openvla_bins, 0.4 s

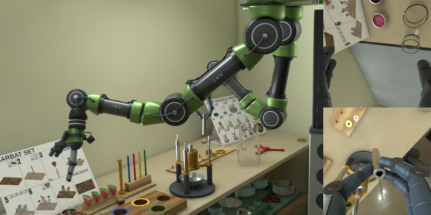R 203 40 1960, 9 97 21, 100 -9 -2, 6, tips 0 -12 145, 12 11 146, -12 11 147. L -354 203 1449, -44 86 25, 52 47 -71, 126, tips 0 75 145, 12 -74 147, -12 -74 147. Base. Camera 744, -5 -98 -20

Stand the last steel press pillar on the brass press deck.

128 110 49 125 87 121 0 128 128 128 128 128 128 128 128 128 128 128 128 128 128 128 255 128 128 128 128 128 128 128 128 128 128 128 128
